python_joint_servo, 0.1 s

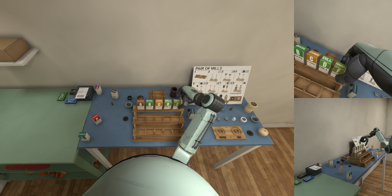R joints 33 20 111 39 -94 -17, 617 -151 213, 16 29 -94, 98 8 19, 41, tips 20 14 149, 20 97 150, 8 52 90, -13 48 79. Torso joints 722. Base. Head 5 50. Camera 107 6 837, 64 5 -77, 8 -100 0
arm.servo_j([0.572, 0.342, 1.945, 0.675, -1.649, -0.301])
arm.gripper.move(0.041)
arm.move_thumb(0.020, 0.014, 0.149)
arm.move_index(0.020, 0.097, 0.150)
arm.move_middle(0.008, 0.052, 0.090)
arm.move_ring(-0.013, 0.048, 0.079)
torso.move(0.722)
base.move(0.000, 0.000, 0.000)
head.move(0.080, 0.879)

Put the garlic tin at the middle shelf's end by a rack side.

arm.servo_j([0.571, 0.379, 1.985, 0.668, -1.704, -0.254])
arm.move_thumb(0.020, 0.015, 0.149)
arm.move_index(0.020, 0.098, 0.150)
arm.move_ring(-0.013, 0.048, 0.080)
